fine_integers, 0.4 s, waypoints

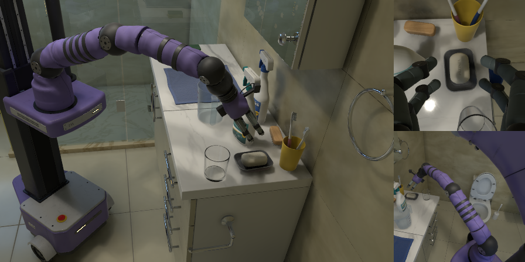R 825 147 295, 42 42 -81, 71 -71 0, 58, tips 18 -37 147, 18 37 146, -18 37 146, -18 -36 146. Camera 1142 -719 937, -41 69 -60, 83 55 6
82540,14733,29456,-25702,-10629,-8413,5785,1837,-3727,14650,1842,3658,14636,-1842,3661,14622,-1842,-3650,14621

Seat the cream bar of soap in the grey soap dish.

82264,14516,29996,-25708,-10643,-8369,5823,1837,-3812,14656,1842,3608,14623,-1842,3698,14626,-1842,-3686,14625
